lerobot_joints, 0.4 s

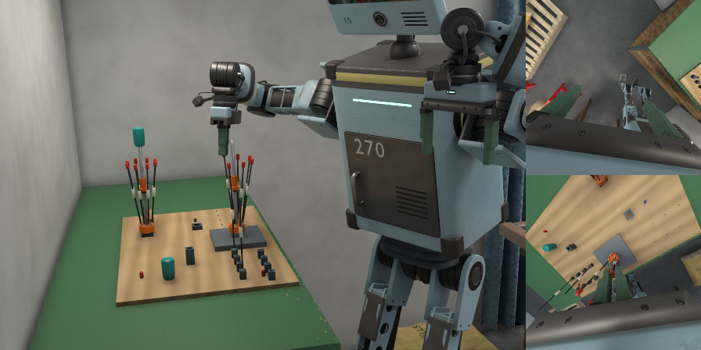R joints 134 104 -101 136 -82 102 -93, 254 -434 259, 13 5 -99, -79 -60 -13, 8. L joints 130 69 -86 120 116 -111 56, 322 333 378, 0 0 -100, 0 -100 0, 110. Torso joints 505. Base. Camera 1262 924 625, -62 -74 -25, -76 65 -4
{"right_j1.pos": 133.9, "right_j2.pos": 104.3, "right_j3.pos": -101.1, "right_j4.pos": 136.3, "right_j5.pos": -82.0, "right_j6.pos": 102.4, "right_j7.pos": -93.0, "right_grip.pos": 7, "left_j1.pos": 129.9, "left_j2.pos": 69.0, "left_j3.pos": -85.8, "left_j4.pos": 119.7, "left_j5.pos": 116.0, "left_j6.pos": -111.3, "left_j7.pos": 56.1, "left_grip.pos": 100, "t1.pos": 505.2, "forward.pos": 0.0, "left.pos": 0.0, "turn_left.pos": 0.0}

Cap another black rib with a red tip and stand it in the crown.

{"right_j1.pos": 132.6, "right_j2.pos": 104.8, "right_j3.pos": -102.2, "right_j4.pos": 136.7, "right_j5.pos": -83.2, "right_j6.pos": 100.9, "right_j7.pos": -93.2, "right_grip.pos": 0, "left_j1.pos": 129.9, "left_j2.pos": 69.0, "left_j3.pos": -85.8, "left_j4.pos": 119.8, "left_j5.pos": 116.0, "left_j6.pos": -111.3, "left_j7.pos": 56.1, "left_grip.pos": 100, "t1.pos": 505.2, "forward.pos": -0.1, "left.pos": 0.0, "turn_left.pos": 0.0}
